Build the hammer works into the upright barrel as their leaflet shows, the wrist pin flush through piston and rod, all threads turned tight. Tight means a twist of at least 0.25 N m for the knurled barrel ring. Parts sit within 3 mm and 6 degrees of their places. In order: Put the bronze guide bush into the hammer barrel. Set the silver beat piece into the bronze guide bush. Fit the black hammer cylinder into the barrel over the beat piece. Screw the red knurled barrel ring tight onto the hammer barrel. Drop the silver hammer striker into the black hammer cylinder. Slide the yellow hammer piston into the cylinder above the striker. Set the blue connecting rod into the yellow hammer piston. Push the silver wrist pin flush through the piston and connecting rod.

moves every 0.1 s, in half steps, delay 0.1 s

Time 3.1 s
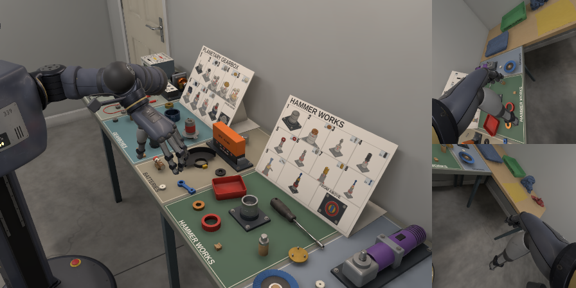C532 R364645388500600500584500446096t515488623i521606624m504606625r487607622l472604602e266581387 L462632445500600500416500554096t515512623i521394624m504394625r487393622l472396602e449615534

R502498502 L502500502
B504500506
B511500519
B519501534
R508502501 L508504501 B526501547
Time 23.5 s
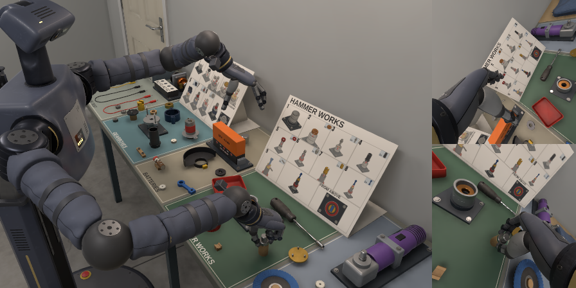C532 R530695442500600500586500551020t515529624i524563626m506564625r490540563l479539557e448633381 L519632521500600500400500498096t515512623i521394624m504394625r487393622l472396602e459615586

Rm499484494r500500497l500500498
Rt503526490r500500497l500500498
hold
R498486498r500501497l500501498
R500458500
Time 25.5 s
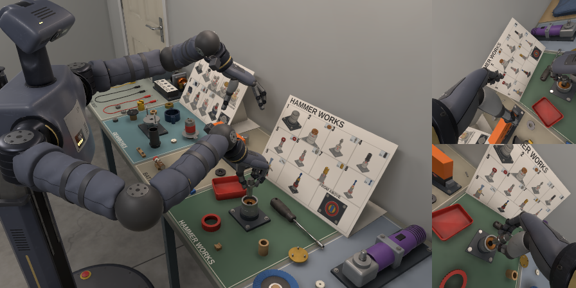C532 R523674479499600500586501551019t515529624i525561626m505563626r490542556l478542551e460625397 L519632521500600500400500498096t515512623i521394624m504394625r487393622l472396602e459615586

hold
hold
R500518500
R500538500
R500542500
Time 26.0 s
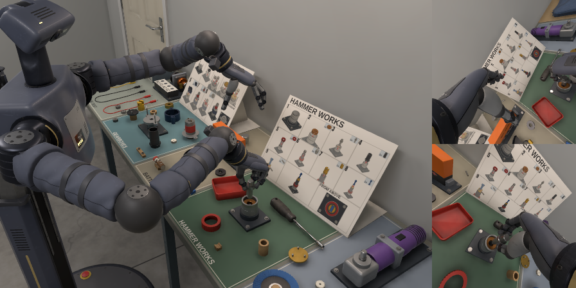C532 R523677479499600500586501551019t515529624i525561626m505563626r490542556l478542551e460626397 L519632521500600500400500498096t515512623i521394624m504394625r487393622l472396602e459615586

R500530500t504526490i496485494r500501500e501510504
R498518500e500502502
hold
hold
hold
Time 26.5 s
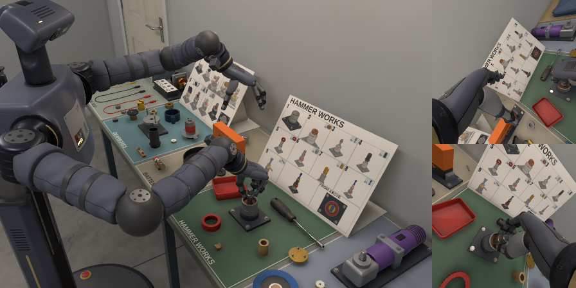C532 R523683479499600500586501551019t516528624i524561626m505562626r490543556l478542551e460629397 L519632521500600500400500498096t515512623i521394624m504394625r487393622l472396602e459615586

hold
hold
R498496500t502527490
hold
hold
hold
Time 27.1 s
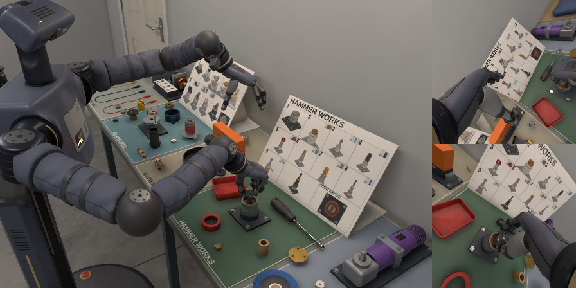C532 R522683479499600500586500551019t516528624i524561626m505562626r490543556l478542551e460628397 L519632521500600500400500498096t515512623i521394624m504394625r487393622l472396602e459615586

R500510500
R500522500
R500518500
hold
R498500500
Rt501527490m500485493
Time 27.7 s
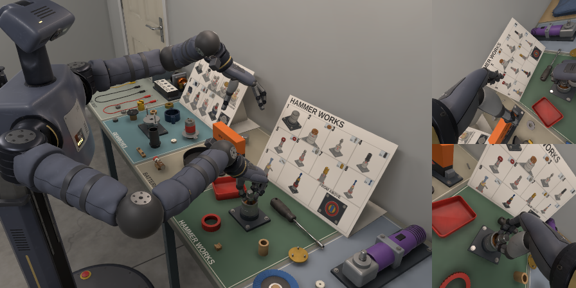C532 R523686479499600500586501551019t516528624i524561626m505562626r490543556l478542551e460630398 L519632521500600500400500498096t515512623i521394624m504394625r487393622l472396602e459615586

hold
hold
Rt501514497i498493498m500492497
Rt501500500i500501500m500499500
Rt501499500i500502500m500501500
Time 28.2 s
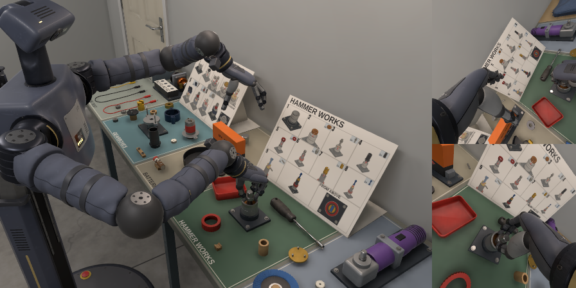C532 R523686479500600500586500551019t515528624i524561626m505563626r490543556l478542551e460630398 L519632521500600500400500498096t515512623i521394624m504394625r487393622l472396602e459615586

Rt500498500i500503500m500503500
Rt500497500i500503500m500504500
Rt500495500i500508500m500508500r500499502l500499501
Rt500497500r500500504l501497503
Rm501503499r500499503l500499504
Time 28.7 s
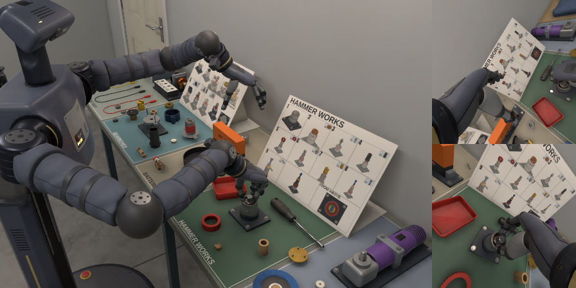C532 R522686479500600500586500551030t515523624i524567626m505568626r490543556l478542551e460630398 L519632521500600500400500498096t515512623i521394624m504394625r487393622l472396602e459615586

Rr500498506l500499503
Rr500498505l500501504
Rr500499505l501499504
Ri499500500r500500502l501499504
Rr500500502
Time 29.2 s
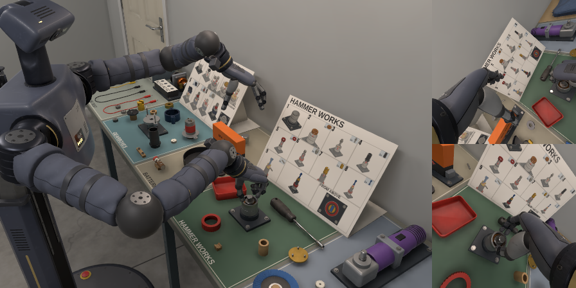C532 R522686479499600500586500551035t515522624i524572626m506571625r490540564l478540557e460630398 L519632521500600500400500498096t515512623i521394624m504394625r487393622l472396602e459615586

Rr500500501
R500500500
hold
hold
R500502500
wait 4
Li501500500r500508501l500501501
Li502500500m501500500r500538496l502520507
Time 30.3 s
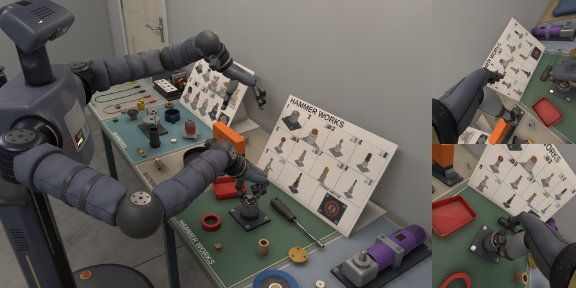C532 R523686479499600500586500551035t515522624i523572626m506571625r490540566l479539560e460630398 L519632521500600500400500498096t515512623i521394624m504394625r487393622l472396602e459615586

Li502500500m502500500r502562471l505552498
Lr502552450l507561471
Lr503524452l505539452
Ll502512465
Ll500499484
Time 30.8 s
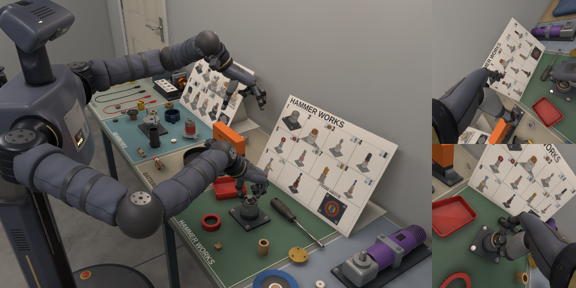C532 R523686479499600500586500551035t515522624i523572626m506571625r490540566l479539560e460630398 L519632521500600500400500498096t515512623i523394624m506394625r490460570l479462569e459615586

hold
L487506508500504500500t500492501i500511501m500508500l500499497
L468514524500514500500t500488501i500515501m500512500
L445524543500524500500t500487501i501513500m500512500
L429532558500530500500t500488500i501511500m500512500
